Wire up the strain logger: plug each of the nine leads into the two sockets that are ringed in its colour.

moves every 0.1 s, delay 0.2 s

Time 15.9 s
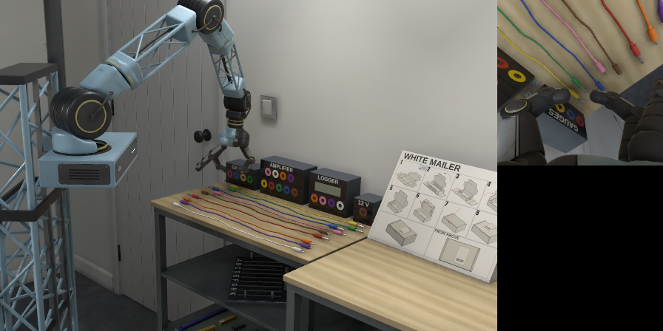C515 R486664849493600500400493499032t500471658i530625657m500527660r470625657e462514772

R502508500
R504517501500501500500
R506527502
R507532502500501500500
R505531501
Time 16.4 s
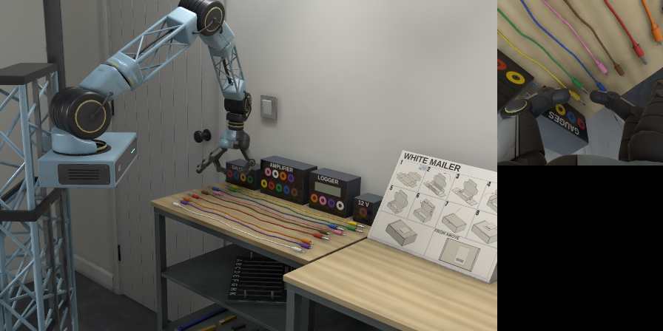C515 R487669849493600500400493500032t500471658i530625657m500527660r470625657e464519774

R502527500
R500519500
R499513499t500502500m500498500
R500506498500497500500t500505500m500495500
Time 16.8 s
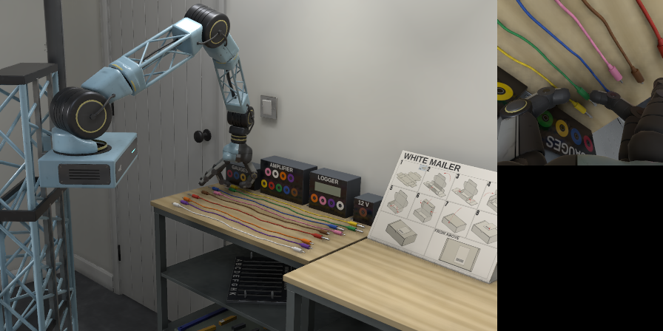C515 R489682849493600500400493501032t500471658i530625657m500527660r470625657e467527777

R499502497500494501500t500505500
R497501496500492502500m500495500
R496501496500492502500t500504500m500495500
R496501497500492502500m500495500
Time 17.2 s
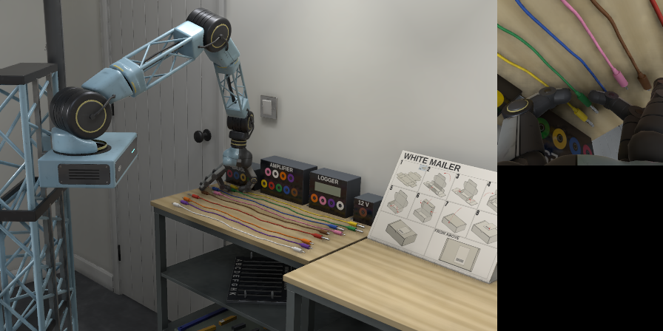C515 R489684849492600500400492495025t500474658i530625657m500522660r470625657e469529776

R496501497500492503500t500504500m500495500
R496501496500492503500t500504500m500495500
R497502496499492502500t500504500m500495500
R497502498498495502500t500504500m500495500
